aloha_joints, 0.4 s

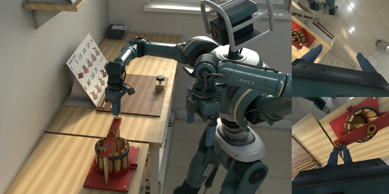R joints 79 54 -77 111 -94 96 -80, 430 -232 224, 0 0 -100, 70 71 0, 17. L joints -3 128 30 108 134 -98 33, 334 319 479, 0 0 -100, 0 100 0, 110. Torso joints 461. Base. Camera 819 1122 1158, -31 -80 -52, -93 36 1
[-0.057, 2.231, 0.525, 1.891, 2.341, -1.708, 0.578, 1.00, 1.384, 0.943, -1.353, 1.932, -1.647, 1.669, -1.392, 0.15, 0.461, 0.000, 0.000, 0.000]

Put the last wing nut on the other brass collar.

[-0.056, 2.230, 0.525, 1.891, 2.341, -1.708, 0.578, 1.00, 1.364, 0.943, -1.362, 1.931, -1.667, 1.650, -1.394, 0.00, 0.461, 0.000, 0.000, 0.000]
